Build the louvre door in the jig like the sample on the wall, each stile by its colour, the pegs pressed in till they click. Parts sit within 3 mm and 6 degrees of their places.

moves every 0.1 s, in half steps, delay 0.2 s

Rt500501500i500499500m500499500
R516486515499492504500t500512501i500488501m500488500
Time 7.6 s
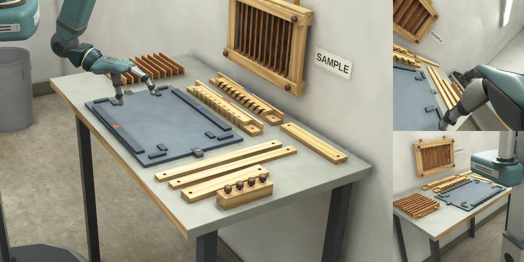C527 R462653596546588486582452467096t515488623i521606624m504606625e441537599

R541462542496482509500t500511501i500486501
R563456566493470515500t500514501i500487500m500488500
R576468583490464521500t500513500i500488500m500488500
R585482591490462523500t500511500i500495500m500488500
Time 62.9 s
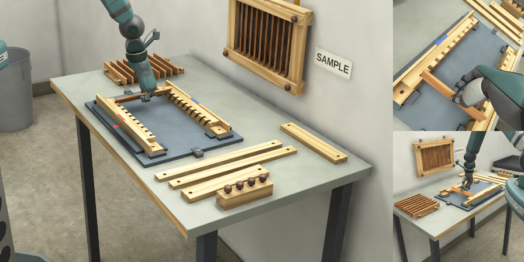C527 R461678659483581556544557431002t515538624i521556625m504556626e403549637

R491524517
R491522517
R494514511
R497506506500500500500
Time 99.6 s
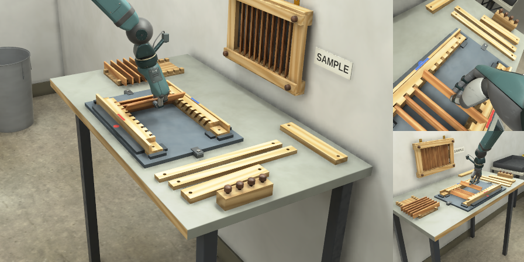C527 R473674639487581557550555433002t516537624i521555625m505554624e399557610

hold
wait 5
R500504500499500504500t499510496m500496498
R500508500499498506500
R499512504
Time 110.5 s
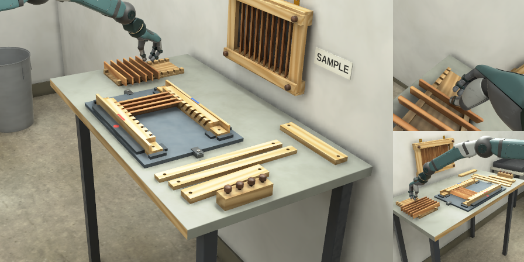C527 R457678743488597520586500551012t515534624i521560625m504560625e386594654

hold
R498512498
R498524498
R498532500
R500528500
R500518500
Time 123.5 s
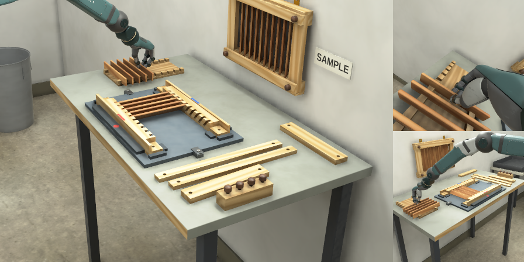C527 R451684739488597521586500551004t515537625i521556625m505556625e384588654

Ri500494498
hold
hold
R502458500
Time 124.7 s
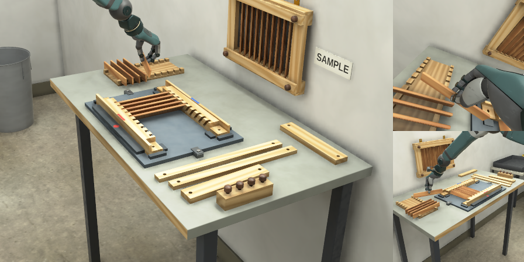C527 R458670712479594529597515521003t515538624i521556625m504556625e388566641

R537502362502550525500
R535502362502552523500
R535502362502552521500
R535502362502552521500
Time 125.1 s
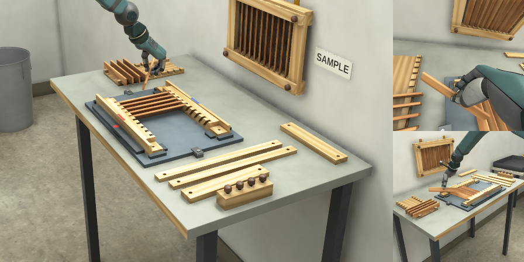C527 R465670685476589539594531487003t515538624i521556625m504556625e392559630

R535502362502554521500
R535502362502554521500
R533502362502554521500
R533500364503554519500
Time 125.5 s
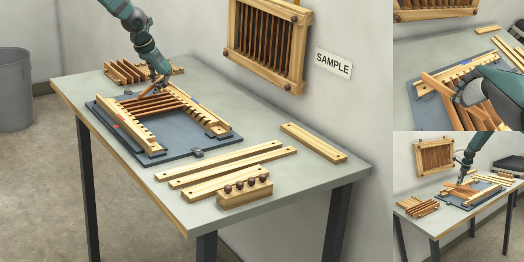C527 R471670662479585548580543458003t515538624i521556625m504556625e395557621

R532502368503554517500
R527508383503548515500
R521516406502538513500
R512524447501522508500
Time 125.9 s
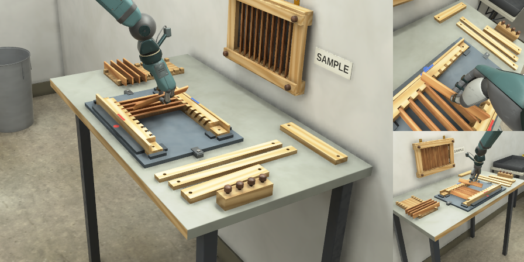C527 R479671633490581557550554432003t515539624i521556625m504556625e400557606

R502528478
R499518496
R500506500500500500500
R500500500
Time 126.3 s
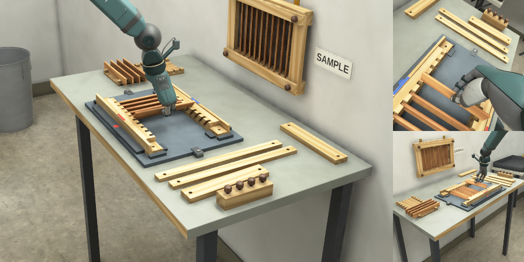C527 R480675626493581558541556428003t515539624i521556625m504556625e402560604

hold
hold
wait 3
R499502506500496500500
R498504510500494500500
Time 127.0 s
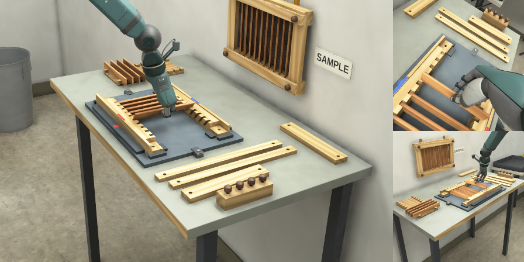C527 R480675626493581558541556428003t515539624i521556625m504556625e402560604

R496508511
R496510509
R495510507
R495510507
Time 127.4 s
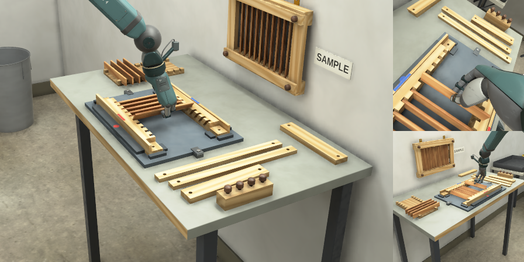C527 R479677628491581558542556429003t515539624i521556625m504556625e402561604

R499508508
R505504507
R509502508
R507504507
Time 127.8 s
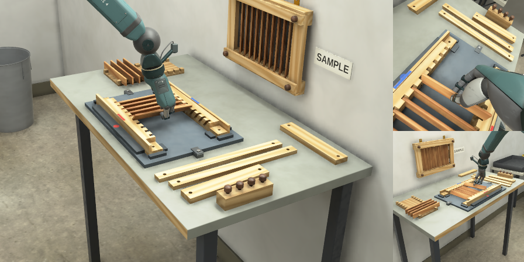C527 R479678630491581558542556429003t515539624i521556625m504556625e403562605

R500510510
R495518515500500498500
R491524517
R491522517
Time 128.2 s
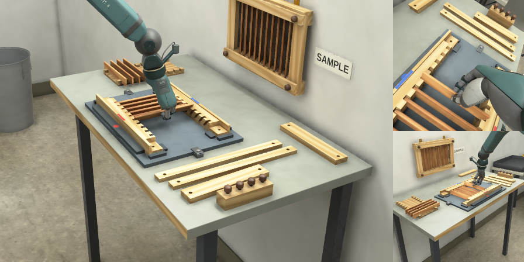C527 R479680631491581558542556429003t514539624i521556625m504556625e403563606

R494514511
R497506506500502500500
hold
R500500498500500500500
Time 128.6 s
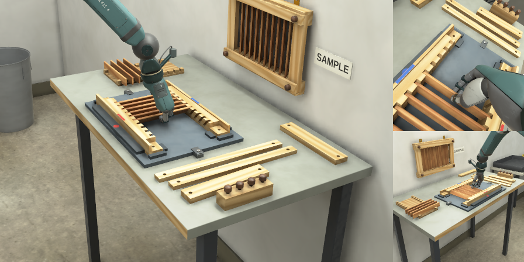C527 R478683634491581559542556429003t514539624i521556625m504556625e404565608

hold
R500500500
Rt502508498i499496499m500497499
Rt501503499i500499499m500499499
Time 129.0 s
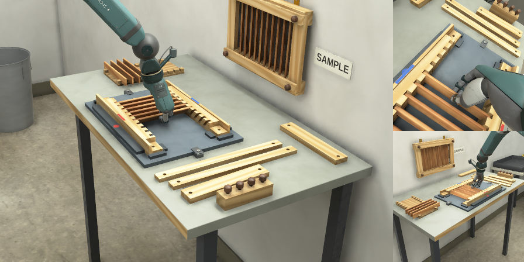C527 R478683633491581559542556429003t514539624i521556625m504556625e404565608

Rt500499500i500501500m500501500
Rt500497500i500503500m500503500
Rt500496500i500503500m500504500
Rm500503500
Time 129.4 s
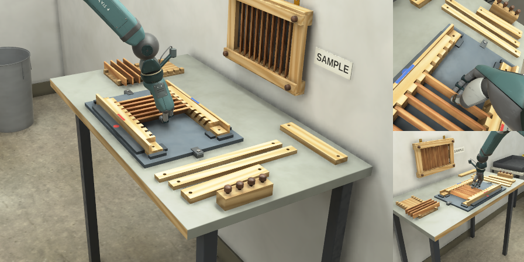C527 R478683633491581559542556429005t514537625i521558625m504557625e404565608

Rm500501500
Rt501499500
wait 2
R508460489
R512426488500498498500
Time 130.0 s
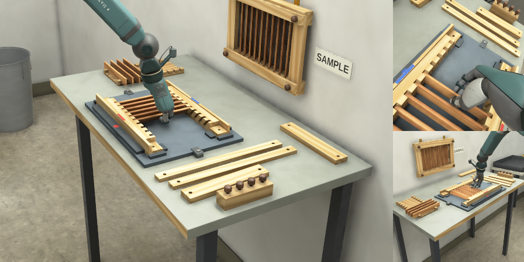C527 R478683633491581559542556429012t514534624i521560625m504560625e404565608

R496432534500478490500
R473470595497456485500
R462494633495442481500
R460498641496440479500
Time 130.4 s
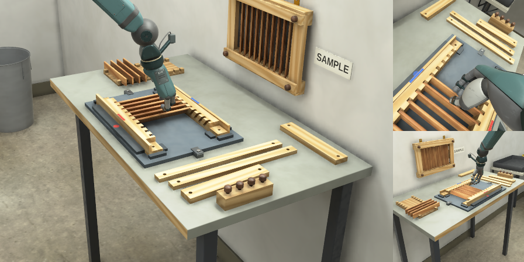C527 R476672640488582557555553436012t515534625i521560625m504560625e399557610

R459498639496440479500
R456498640496440479500
R456500642496442477500
R455498644498442477500
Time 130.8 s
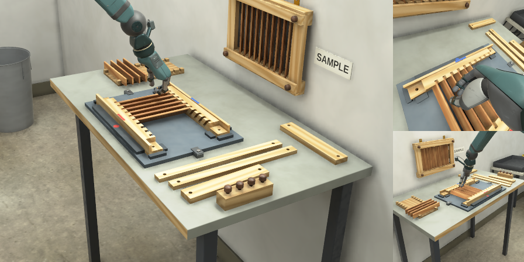C527 R469672664479585548581543460012t515534625i521560625m504560625e396557619

R456498642498444477500
R454500640498446475500
R454500642498446475500
R452500642496446475500
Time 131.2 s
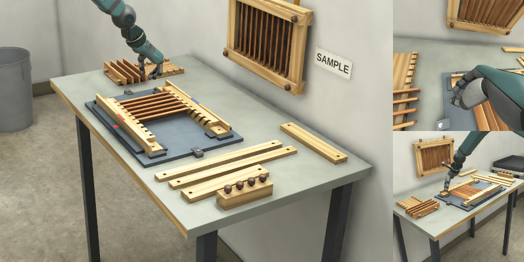C527 R459672695476591535597525501012t515534625i521560625m504560625e389560635

R454498640499448473500
R453500638499450473500
R458510620500458476500
R466520597500466480500
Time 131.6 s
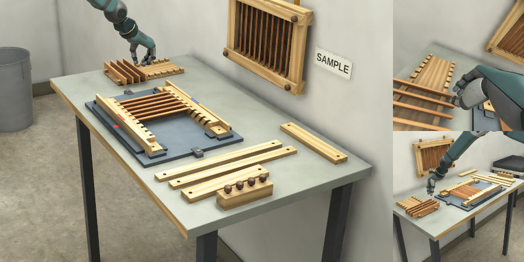C527 R450672723482595524593508536012t515534625i521560625m504560625e384568646

R479530557500480488500
R491530525
R497520506
hold
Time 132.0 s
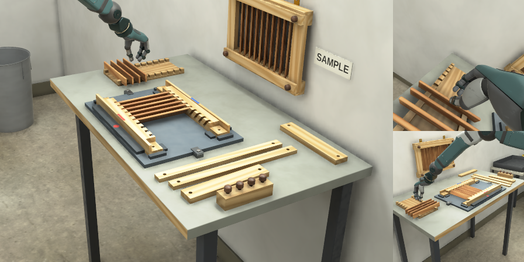C527 R446677736487597521586500551012t515534625i521560625m504560625e382575652

hold
hold
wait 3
R500512500
R500524498
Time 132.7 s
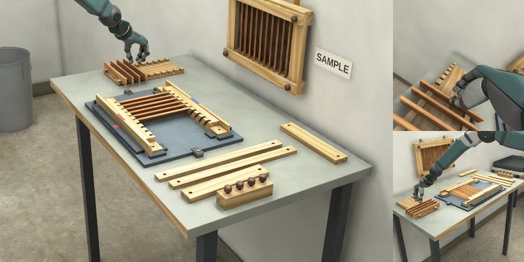C527 R446678736487597522586500551012t515534625i521560625m504560625e382577653

R500532498
R502528500
R500518500
hold
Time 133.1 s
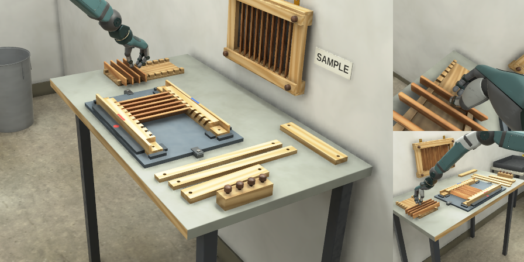C527 R446683736487597522586500551012t515534625i521560625m504560625e383580653

hold
Rt500506500i500496500m500495500
hold
Rt500506500i500496500m500495500
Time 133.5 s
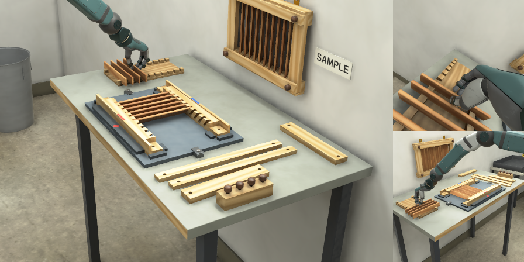C527 R446684736487597522586500551011t515534625i521560625m504560625e383582654

Rt501500500i500495500
Rt501504498i500499499m500499499
Rt501509497i499497498m500498498
Rt501513496i499496498m500497499
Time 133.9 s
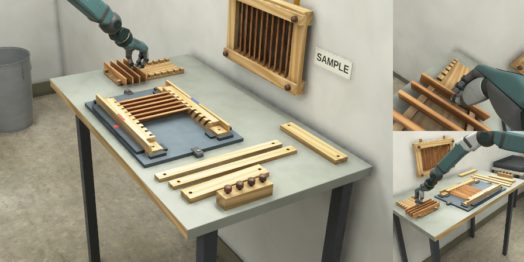C527 R446684736487597522586500551004t515536625i521556626m504556626e383581654

Ri499494498m500496498
Ri500494498
hold
hold
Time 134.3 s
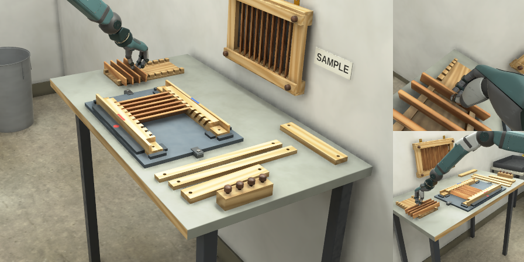C527 R445684736487597522586500551003t515539624i521557625m504556625e383581654

R502458498
R504420491500502500500
R517420452501516508500
R531454406501530518500
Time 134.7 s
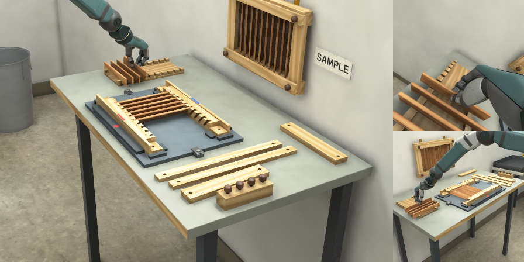C527 R446677736488597522586500551003t515539624i521556625m504556625e382575652

R543482378500540522500
R544494368502544523500
R545500364502548525500
R548502360502548525500
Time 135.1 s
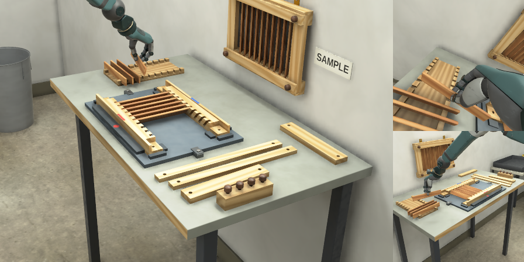C527 R452671718482595526594510532003t515539624i521556625m504556625e384566645

R548504360500548524500
R546502360502550523500
R546502360502550521500
R546502360502552521500
